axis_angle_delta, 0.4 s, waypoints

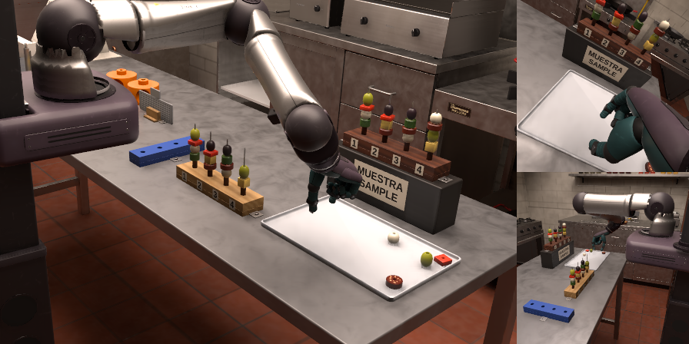R 441 -262 104, 2 22 -98, 99 11 4, 24, tips 15 20 124, 15 74 126, 6 43 74, -10 40 65, -22 39 60. Base. Camera -319 -1090 657, 54 74 -41, 82 -57 5

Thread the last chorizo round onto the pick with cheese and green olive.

position: 2.8 -17.6 -4.6; rotation: -0.15 0.97 -0.17 2.3; thumb: 0.0 0.0 0.0; index: 0.0 0.0 0.0; middle: 0.0 0.0 0.0; ring: 0.0 0.0 0.1; little: 0.1 0.0 0.0
base: 0.0 0.0 0.0
